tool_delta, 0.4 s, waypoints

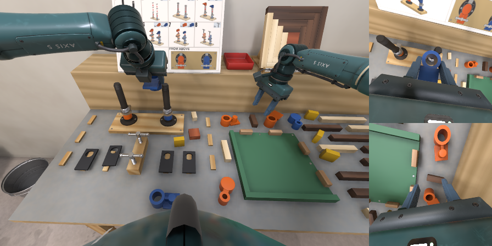R 310 387 492, -12 99 1, -37 -5 93, 56. L -99 243 452, 3 80 60, 100 1 -6, 44. Base. Head 0 44. Camera 494, 0 69 72, 100 0 0

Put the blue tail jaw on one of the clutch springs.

R423490495509489465500 L504501500502500497491 B500500500
